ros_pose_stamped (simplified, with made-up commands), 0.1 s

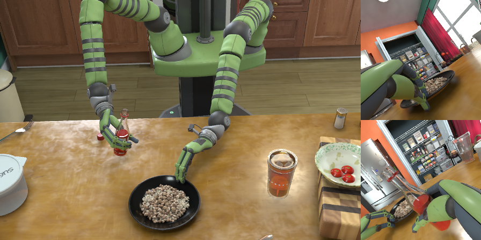R 741 -393 83, 56 71 -43, 82 -56 13, 20, tips 14 25 148, 23 62 141, 6 57 143. L 893 -238 27, 57 -44 -69, -55 43 -72, 8, tips 15 -26 147, 23 -49 144, 6 -50 144. Camera 1958 -346 1139, -77 8 -63, 13 99 -3
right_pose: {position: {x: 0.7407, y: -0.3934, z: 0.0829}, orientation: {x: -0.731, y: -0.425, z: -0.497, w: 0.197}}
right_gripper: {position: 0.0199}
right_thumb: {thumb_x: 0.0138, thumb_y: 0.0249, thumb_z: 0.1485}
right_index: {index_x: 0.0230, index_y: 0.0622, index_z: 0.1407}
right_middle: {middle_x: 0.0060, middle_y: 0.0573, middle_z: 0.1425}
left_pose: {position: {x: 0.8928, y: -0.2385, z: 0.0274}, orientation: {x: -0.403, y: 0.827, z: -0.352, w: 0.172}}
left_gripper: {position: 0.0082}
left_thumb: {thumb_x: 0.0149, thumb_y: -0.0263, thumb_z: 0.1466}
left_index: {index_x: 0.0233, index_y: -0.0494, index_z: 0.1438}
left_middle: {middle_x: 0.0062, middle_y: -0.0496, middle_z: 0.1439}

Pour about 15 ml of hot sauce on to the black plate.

right_pose: {position: {x: 0.7820, y: -0.3983, z: 0.0905}, orientation: {x: -0.737, y: -0.479, z: -0.463, w: 0.110}}
right_gripper: {position: 0.0051}
right_thumb: {thumb_x: 0.0178, thumb_y: 0.0539, thumb_z: 0.1445}
right_index: {index_x: 0.0210, index_y: 0.0462, index_z: 0.1366}
right_middle: {middle_x: 0.0056, middle_y: 0.0448, middle_z: 0.1371}
left_pose: {position: {x: 0.8926, y: -0.2384, z: 0.0267}, orientation: {x: -0.403, y: 0.827, z: -0.351, w: 0.172}}
left_gripper: {position: 0.0000}
left_thumb: {thumb_x: 0.0152, thumb_y: -0.0293, thumb_z: 0.1467}
left_index: {index_x: 0.0222, index_y: -0.0472, index_z: 0.1426}
left_middle: {middle_x: 0.0060, middle_y: -0.0479, middle_z: 0.1427}
